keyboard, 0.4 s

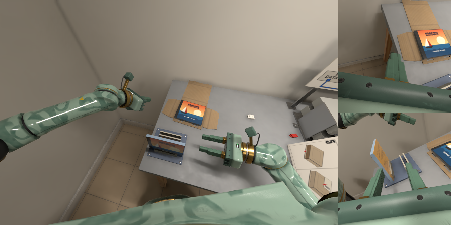R 131 447 191, -93 19 33, 36 20 91, 47. L -101 440 402, 50 65 57, 75 0 -66, 0. Base. Head -9 53. Camera 547, 0 80 60, 100 0 0

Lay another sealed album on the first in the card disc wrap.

R> a35 f14 s26 i11 q5 j1 z3
